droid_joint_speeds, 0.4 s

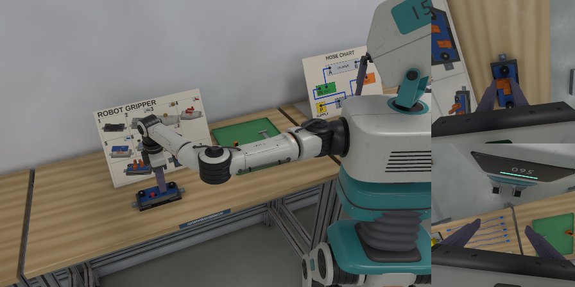R joints 134 18 -85 100 -45 99 -92, 290 -22 320, 0 0 -100, 0 100 0, 128. L joints 87 116 -89 74 -88 88 -110, 143 744 51, 1 0 -100, -93 -37 -1, 35. Torso joints 335. Base. Camera -736 478 868, 81 5 -59, 3 -100 -5

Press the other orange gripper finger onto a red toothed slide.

[0.00, 0.00, 0.00, 0.00, 0.00, 0.00, 0.00, 0.00, 0.00, 0.00, 0.00, 0.00, 0.00, 0.00, 0.00, 0.65, 0.000, 0.000, 0.000, 0.000]
